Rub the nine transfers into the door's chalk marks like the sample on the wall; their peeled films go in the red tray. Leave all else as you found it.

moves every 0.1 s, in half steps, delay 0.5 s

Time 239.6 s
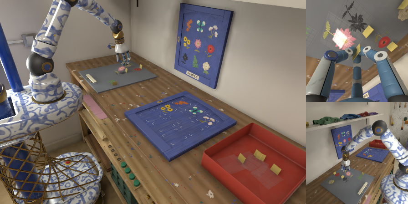C532 R458629566516598514577479560000t500491646i506504646m494504647e401524506

hold
B500496500
B500490500
B500483499
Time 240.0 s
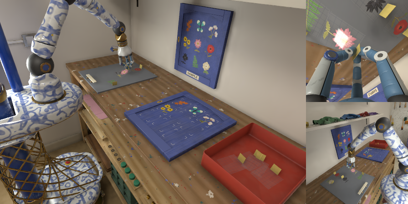C532 R462629556516598513578479559000t500491646i506504646m494504647e401523503

B501476499
B501469499
B501462499
B500457499
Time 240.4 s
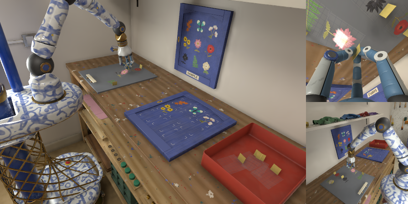C532 R463629555516598512578480559000t500491646i506504646m494504647e402523501

B500452499
B501447498
B501442498
B500437497
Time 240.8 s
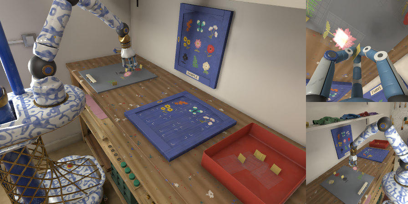C532 R471629544517598512578480559000t500491646i506504646m494504647e410523492

B500435496
B498432492
B499434498
B501435500
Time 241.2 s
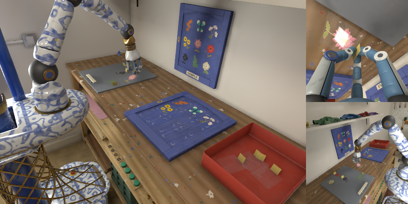C532 R478627530519598511577478559000t500491646i506504646m494504647e424524475

B503436500
B505435504
B502438501
B499441500
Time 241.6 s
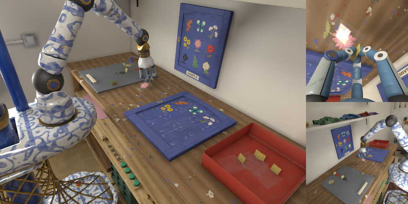C532 R503629501517598512579479557000t500491646i506504646m494504647e443525451

B501446498
B502451497
B501457497
B500462498
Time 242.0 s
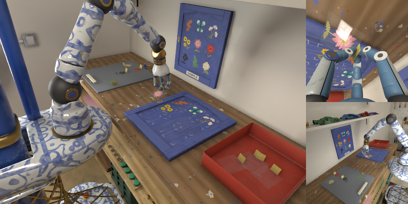C532 R517628483517598512579479558000t500491646i506504646m494504647e455521427

B500463496
B501472498
B501482500
B500490501
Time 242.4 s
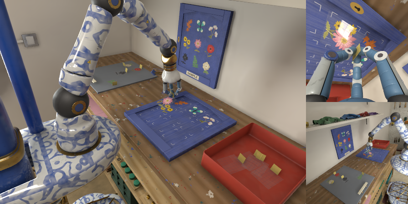C532 R530628464517598513579479557000t500491646i506504646m494504647e467521411

hold
hold
hold
hold
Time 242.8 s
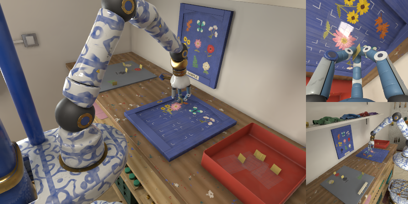C532 R538629455517598512580480557000t500491646i506504646m494504647e476524404

hold
R520526497
R539550496500498500500
R545560497
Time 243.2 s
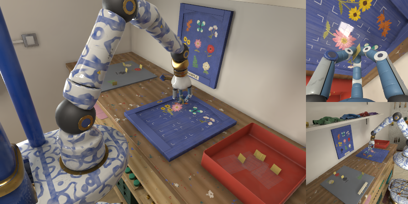C532 R538629454517598512579480557000t500491646i506504646m494504647e476524403

R535554499
R519544499
R509536500
R502522501
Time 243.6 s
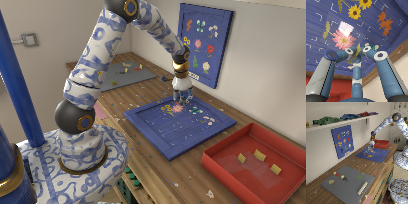C532 R543635454516598512579480558000t500491646i506504646m494504647e480526405

hold
hold
hold
hold
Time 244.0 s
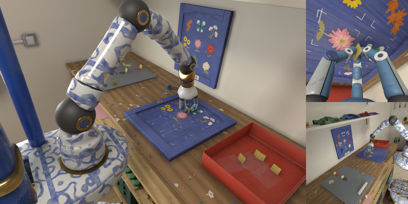C532 R547643454516598512579480558000t500491646i506505646m494504647e487532408

hold
R500504500
hold
R500504500
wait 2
Rt500505498i495496497m506496496
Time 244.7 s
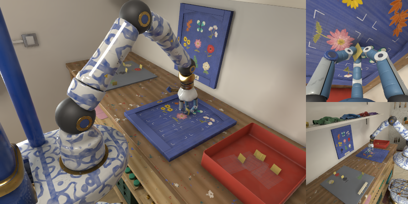C532 R547644454516598512579480558000t500491646i506505646m494505647e487532409

Rt500501499i500498498m501498498
Rt500496500i504501500m495501500
Rt500494500i506502500m494502500
Ri506502501m494502500
Rt500497500
R500490500t500499500i501500500
R500468500
R500462500
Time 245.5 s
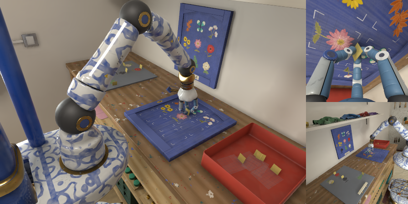C532 R547644454517598512579480558007t500488646i509506646m491506646e487532409

R500480500
hold
hold
R500502500
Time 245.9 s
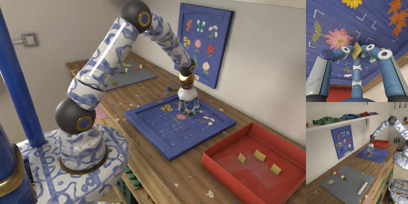C532 R547641454517598512579480558014t500485646i513507646m487507646e486531408

R496502500499500502500t500502500i498499500m502499500
R478504502491500513500t500504499i495497498m505498498
R460510503483500523500t500514493i483490489m517490489
R459520505482500524500t500501500i499500500m501500500
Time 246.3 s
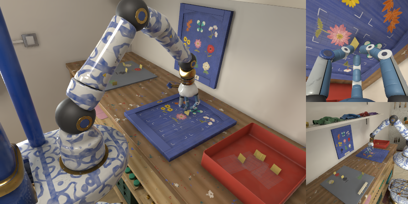C532 R547638454517598512579480558014t500485646i513507646m487507646e485530407

R470528502488500518500t500507496i490495494m510494494
R484532500494498511500t500497503i504503504m496503504
R495532497t500501500i498499500m502499500
R508526486499500502500t500499501i500500501m500501501
R519518474t500498501i502502501m498501501
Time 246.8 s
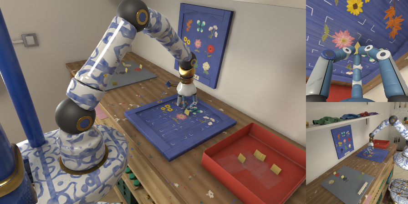C532 R541639454507600504580492559000t500492644i506503643m494503643e486533410

R528510461
R528508456t500497502i503502502m497502502
R506508472i503502502m497502502
R481510494t500496502
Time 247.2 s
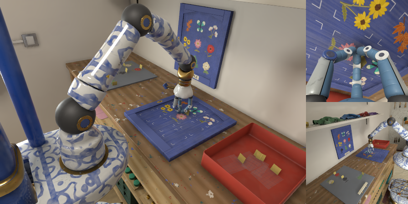C532 R538645454500600500580500560002t500490645i507504645m492504645e489536412

R464510519t500496502i503501502m496502502
R461510533i504501502
R470510518t500496502
R481510489t500496502
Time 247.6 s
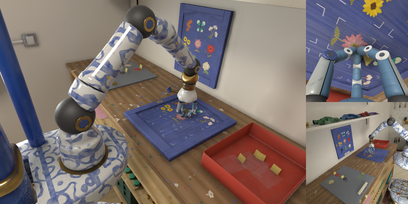C532 R543646446499600500580500559003t500491645i508505646m492505646e491535409

R503512465m497501502
R520512456t500496502i503500501
R510512460
R490512476i502501501
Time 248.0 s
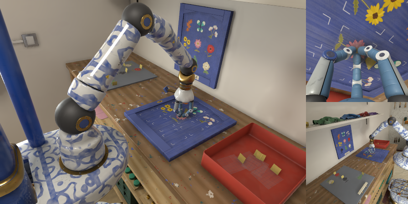C532 R537646450500600500580500559006t500489646i509506646m490506646e487534411

R471512507
R466512529m497500502
R464512524
R471512503i501501501
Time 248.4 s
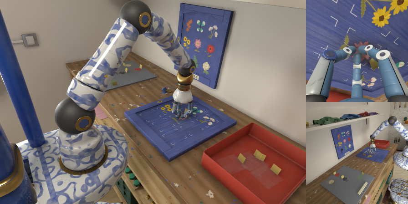C532 R538645444500600500580500559007t500489646i511505647m490506646e488532407

R494512478
R517510461i501500501
R528502458
R523492467i500500501
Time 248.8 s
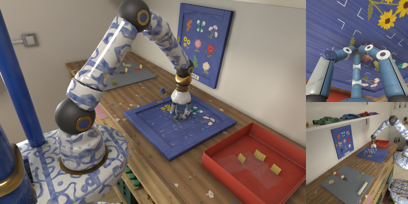C532 R532645446500600500580500559008t500488647i511506647m489505647e485531408

R511492483t500501500
Rt500503499i498500499m500500499
Rm502500499
Rm502500499
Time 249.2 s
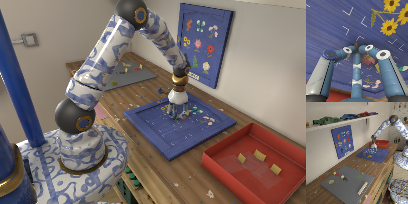C532 R534645440499600500580500559009t500486648i512506647m490505647e485529405

R504498502t500499499i501501499m500501499
R513486518t500493499i507503499m494503499
R526472535t500492500i507504500m493504500
R534470546m494503500
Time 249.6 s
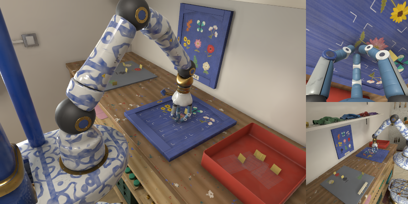C532 R535644438499600500580501559009t500487648i511506647m488506648e486529404

R537474550t500497500
R540484552
R538494551
R526502532
